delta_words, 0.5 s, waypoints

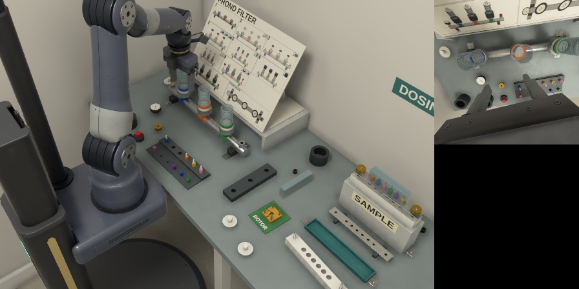R -116 916 1203, 1 100 -1, 73 -1 -68, 71. Base. Camera 1892, 0 70 71, 100 1 0

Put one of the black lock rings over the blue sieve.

R left 173 down 62 away 43 ccw 32 B500500500
